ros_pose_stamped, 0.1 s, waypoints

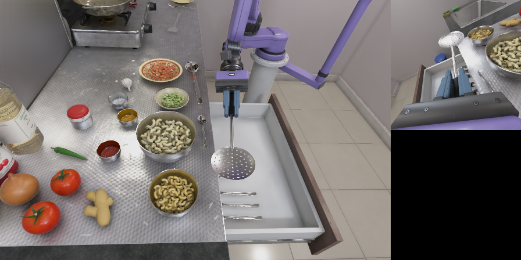R 450 184 255, 59 66 -46, 67 -72 -17, 17. Camera 847 453 669, -47 -49 -73, -76 64 6
pose: {position: {x: 0.4505, y: 0.1843, z: 0.2549}, orientation: {x: -0.810, y: -0.273, z: -0.450, w: 0.257}}
gripper: {position: 0.0171}

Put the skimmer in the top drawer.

pose: {position: {x: 0.4197, y: 0.2476, z: 0.2197}, orientation: {x: -0.837, y: -0.241, z: -0.417, w: 0.260}}
gripper: {position: 0.0003}
